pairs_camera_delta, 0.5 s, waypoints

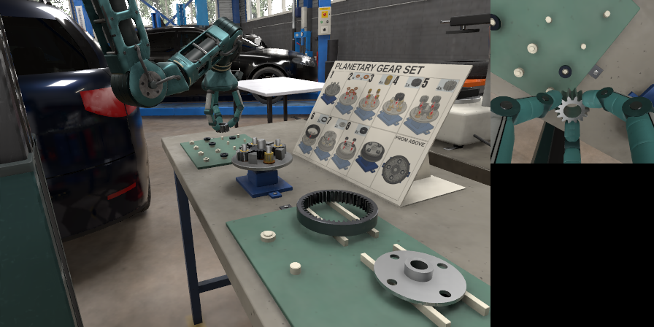R -63 -115 978, 6 94 33, 43 28 -86, 30, tips 0 -21 151, 18 11 150, -23 13 153. Base. Camera 318, -5 -94 -32

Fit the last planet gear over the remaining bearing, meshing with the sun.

position x=+46 y=-7 z=-102 rotation rx=+0.7 ry=+21.3 rz=+7.4 grip=-15 thumb thumb_x=+0 thumb_y=+21 thumb_z=-11 index index_x=-24 index_y=-11 index_z=-14 middle middle_x=+30 middle_y=-18 middle_z=-19 | base forward=+0 left=+0 turn_left=+0.0
